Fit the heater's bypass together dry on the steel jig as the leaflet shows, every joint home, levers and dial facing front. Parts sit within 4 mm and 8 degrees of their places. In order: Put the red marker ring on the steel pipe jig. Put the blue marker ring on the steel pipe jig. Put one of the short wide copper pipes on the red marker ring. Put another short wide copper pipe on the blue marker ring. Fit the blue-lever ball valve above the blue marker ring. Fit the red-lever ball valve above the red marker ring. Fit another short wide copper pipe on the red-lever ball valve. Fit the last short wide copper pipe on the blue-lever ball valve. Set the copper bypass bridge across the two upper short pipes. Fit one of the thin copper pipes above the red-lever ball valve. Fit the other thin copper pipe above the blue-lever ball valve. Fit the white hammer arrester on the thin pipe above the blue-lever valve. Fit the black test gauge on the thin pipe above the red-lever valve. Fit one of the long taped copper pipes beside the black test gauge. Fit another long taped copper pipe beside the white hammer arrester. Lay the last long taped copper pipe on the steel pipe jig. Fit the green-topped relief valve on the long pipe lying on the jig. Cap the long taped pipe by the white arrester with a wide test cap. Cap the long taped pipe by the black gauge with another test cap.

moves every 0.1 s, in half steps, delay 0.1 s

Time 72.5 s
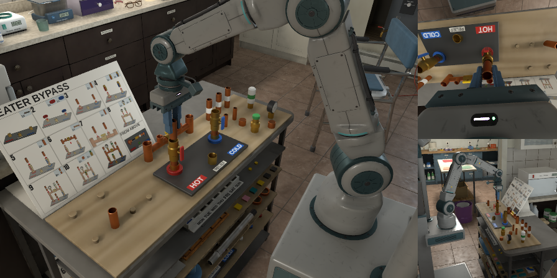C534 R478630451500600500440501420022e547534412

R500522500
R500522500
R500518500
R500512500
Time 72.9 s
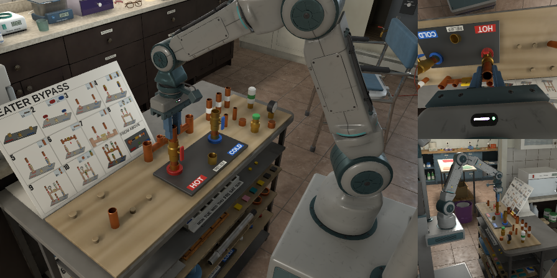C534 R478634451500600500440501420022e546535412

R500506500
hold
hold
R500504500500500500512
hold
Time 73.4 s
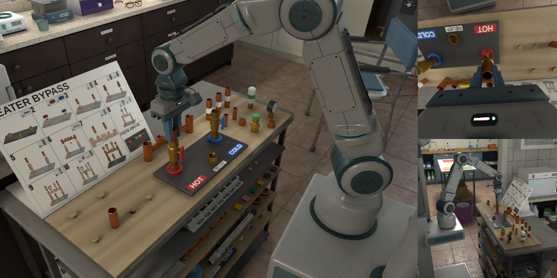C534 R478636451500600501440501420022e545535413

hold
R500498500
R500486500
R500464500
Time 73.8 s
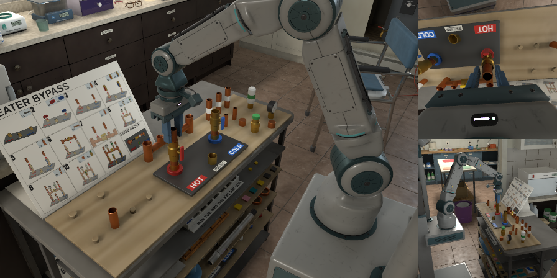C534 R478636451500600501440501420034e545535413

R496450495
R492450486
R479462470
R465474447
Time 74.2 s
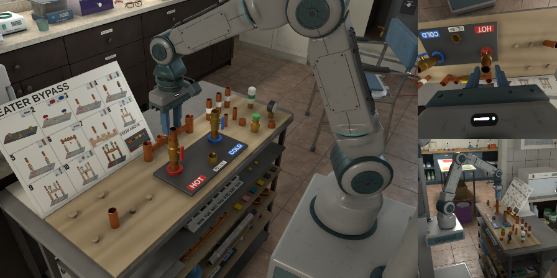C534 R476627449500600501440501420034e549534411

R454494430499500498508
R449516424
R447534424
R447546422e455524469
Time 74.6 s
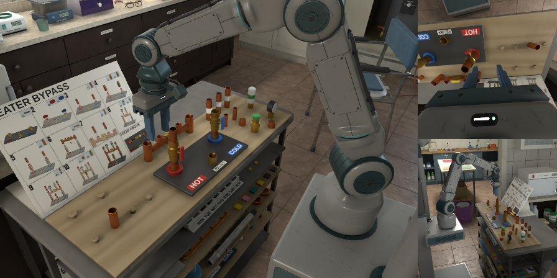C534 R467627435501600501440501420042e543536407

R448550422
R446552421
R447552422
R447552422
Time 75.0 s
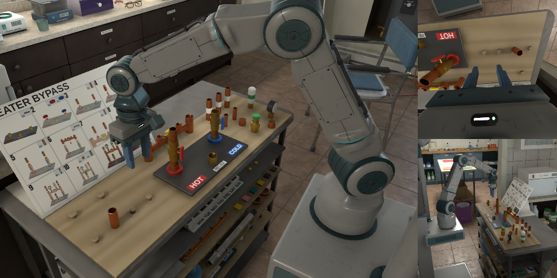C534 R455637419501600501439501420042e532543400

R450550425
R454548430
R465544447
R480538467
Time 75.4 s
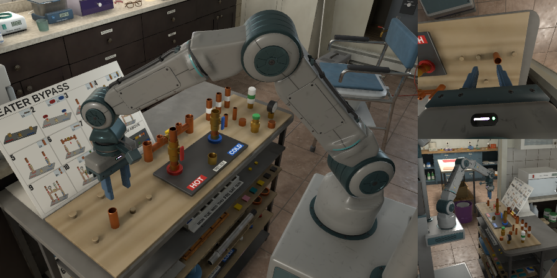C534 R446647405501600501440501420042e525549396

R491526489
R497512497
hold
hold
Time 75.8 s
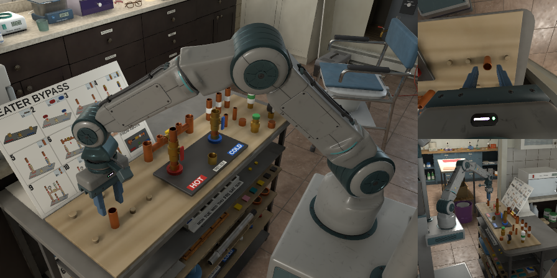C534 R443652401501600501440501420042e521553394

hold
R503516501
R503532501
R500542500
R500540500
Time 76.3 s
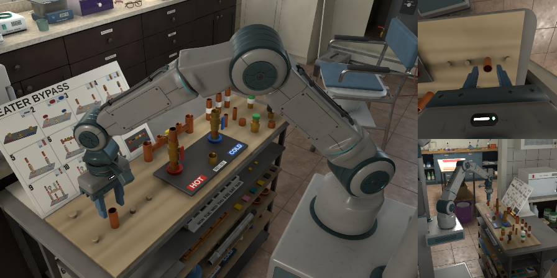C534 R444656401501600501440501420042e520554394

R500530500
R500516500
hold
hold
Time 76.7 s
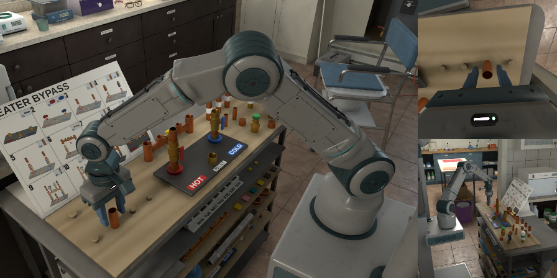C534 R443662401501600501440501420042e518556393

R501500502500500500460
R501500502500500500460
R500500500500500500460
hold
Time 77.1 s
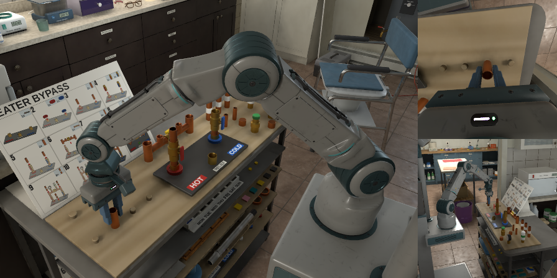C534 R444662401501600501440501420021e518556393

hold
hold
R501482502
R504462505
R514446518
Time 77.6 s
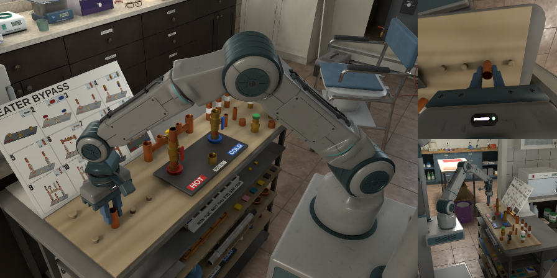C534 R443660401501600501440501420022e519555394

R525442535
R538436556
R548432569
R555428575
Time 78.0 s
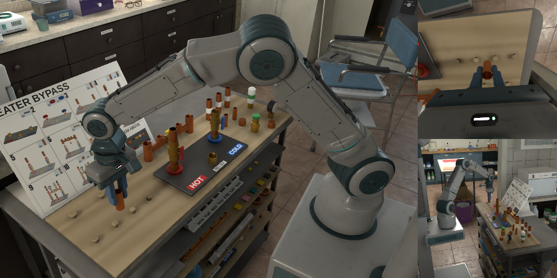C534 R450647409500600501440501420022e528546399

R555430575
R554430573
R552430574
R553430576
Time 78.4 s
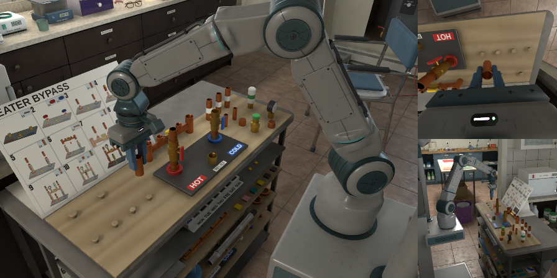C534 R461633425500600500440500420022e540537405

R553432576
R551438572
R550450570
R555470577
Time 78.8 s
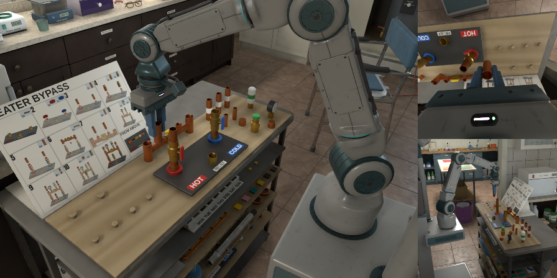C534 R471619440500600500440500420022e550533410

R561490585
R563502591e519494516
R565508594
R566514592
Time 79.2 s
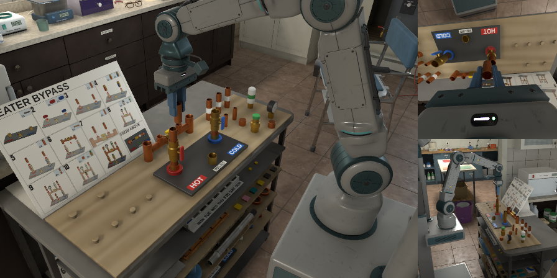C534 R484617458501600500440500420022e555531414

R567520594
R566522592
R565524590
R561522585
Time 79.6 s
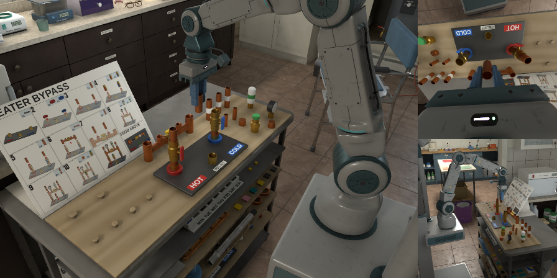C534 R496621475501600500440500420022e556531418

R553522576
R537524552
R520526527
R506516510
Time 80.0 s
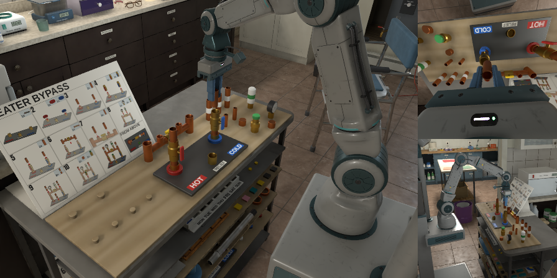C534 R507626490501600499440500420022e555533424

hold
R500500500
hold
hold
R500508500
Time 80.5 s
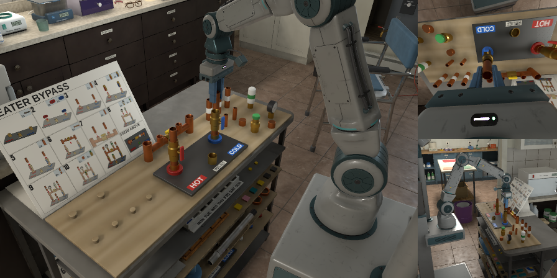C534 R508628492501600500440501420022e554533425

R500518500501500502500
R498524501
R498522501
R500520500
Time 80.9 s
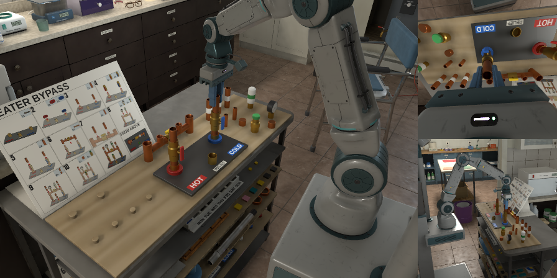C534 R508631492500600500440500420022e553534426

R500520500
R500518500
R500514500
hold
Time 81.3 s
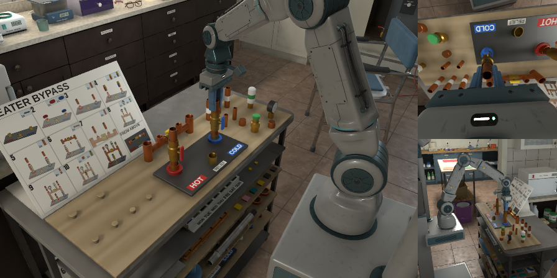C534 R508635492500600500440500420022e551535427

R500504500
R500504500
hold
R500504500500500500513
hold
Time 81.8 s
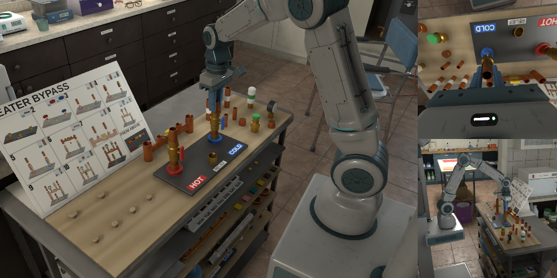C534 R508635492500600500440500420022e551535427

hold
hold
R502494499
R500476500
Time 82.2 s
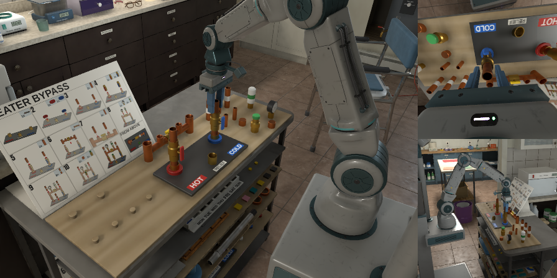C534 R508636492500600500440500420035e551535427

R497454499500496500500
R490450497500486500500
R481458497500476500500
R473472498499468498500
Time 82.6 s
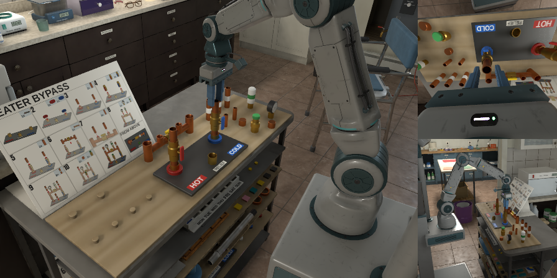C534 R507628491500600500445500417035e554533425

R469484498500464500518
R469496498500462500500
R468500496500462500500
R468506496500462500500
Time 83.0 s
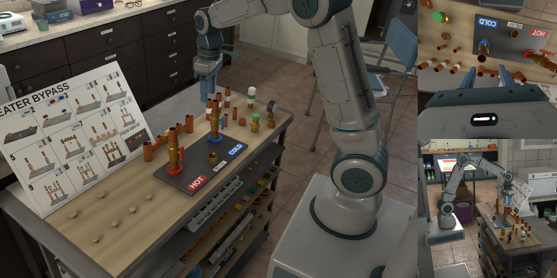C534 R501625491500600500465500406053e552534426

R468514496500462500500
R469520498500462500500
R469524498500462500500
R469528498500462500500e475514508
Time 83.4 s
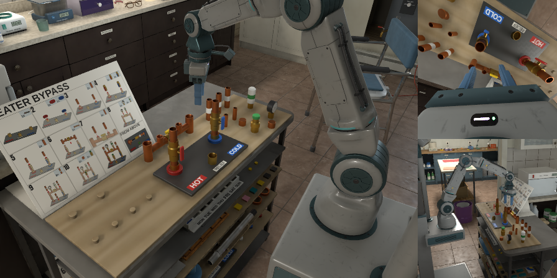C534 R494628490501600500496500400053e548537429

R469526498501462502500
R468528496501462502500
R469526498500462500500
R468526496500462500500
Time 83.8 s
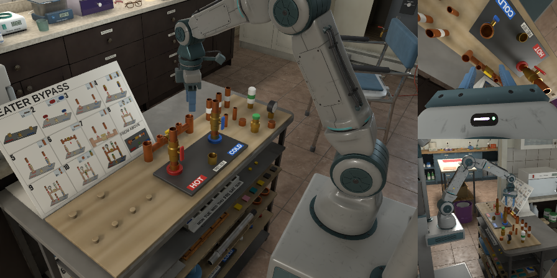C534 R487634489500600500524500403053e543540432

R468526496500462500500
R471528497500462500500
R469526498501462502500
R467526498501462502500
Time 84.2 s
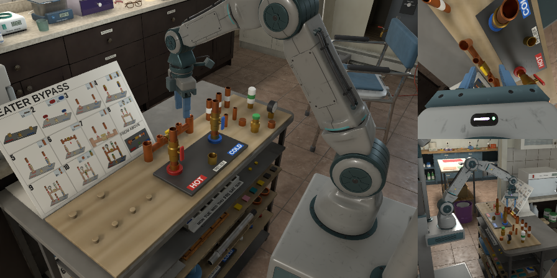C534 R481639489501600500550499413053e539544435

R468526496500462500500
R468530496500462500500
R471530497502464499500
R476530499501470502500
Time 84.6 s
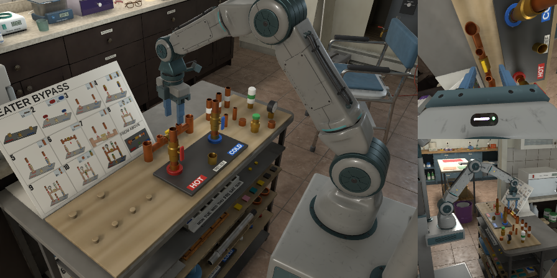C534 R475644488501600500569499428053e535547437

R482532499501480502500
R492520501500490500500
R497508499
hold
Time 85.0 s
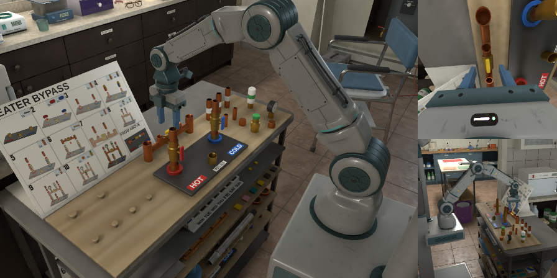C534 R471650488500600500580500440053e532551440

hold
hold
R502514499
R502530499
R502546499
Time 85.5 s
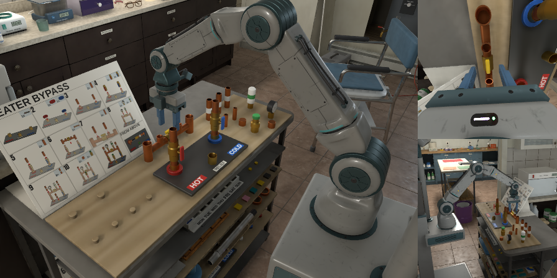C534 R471653488500600500580500440053e532552440

R500552500502500499500
R500548500
R499538498
R500524500
